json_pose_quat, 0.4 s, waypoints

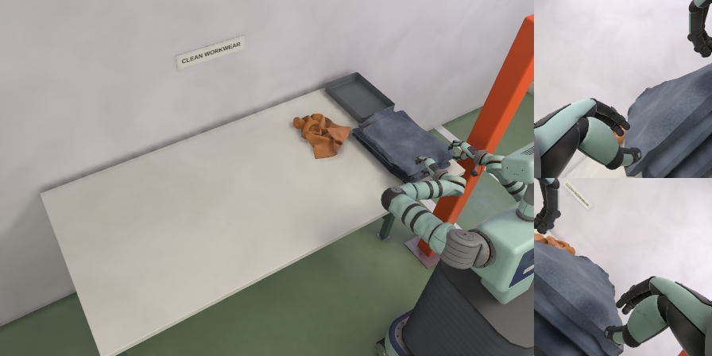R 526 -255 110, 60 8 -80, 80 1 60, 29, tips 12 19 104, 18 60 106, 3 60 105. L 525 -76 111, 60 -8 -80, -80 -1 -60, 29, tips 13 -19 104, 18 -60 105, 3 -60 105. Base. Camera -317 1187 1554, 57 -34 -75, -49 -87 3
{"right": {"position": [0.526, -0.255, 0.110], "rotation": [0.197, 0.660, 0.681, 0.249], "gripper": 0.029, "thumb": [0.012, 0.019, 0.104], "index": [0.018, 0.060, 0.106], "middle": [0.003, 0.060, 0.105]}, "left": {"position": [0.525, -0.076, 0.111], "rotation": [0.194, -0.666, 0.675, -0.253], "gripper": 0.029, "thumb": [0.013, -0.019, 0.104], "index": [0.018, -0.060, 0.105], "middle": [0.003, -0.060, 0.105]}, "base": [0.000, 0.000, 0.000]}

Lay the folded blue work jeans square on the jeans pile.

{"right": {"position": [0.542, -0.243, 0.145], "rotation": [0.135, 0.673, 0.702, 0.188], "gripper": 0.023, "thumb": [0.013, 0.022, 0.104], "index": [0.018, 0.057, 0.105], "middle": [0.003, 0.059, 0.105]}, "left": {"position": [0.537, -0.066, 0.146], "rotation": [0.136, -0.690, 0.684, -0.192], "gripper": 0.020, "thumb": [0.013, -0.026, 0.104], "index": [0.018, -0.055, 0.105], "middle": [0.003, -0.058, 0.105]}}
